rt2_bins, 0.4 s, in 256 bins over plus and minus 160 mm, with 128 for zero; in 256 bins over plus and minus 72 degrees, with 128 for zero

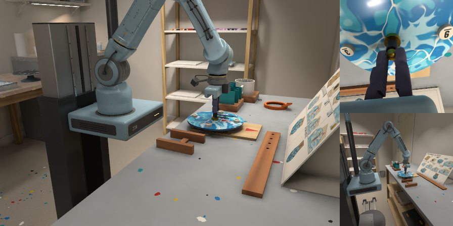R 495 13 74, 0 0 -100, -1 100 0, 12. Base. Camera 766 -926 364, -42 86 -30, 90 43 -1

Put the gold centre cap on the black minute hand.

0 128 128 126 128 128 128 177 128 128 128
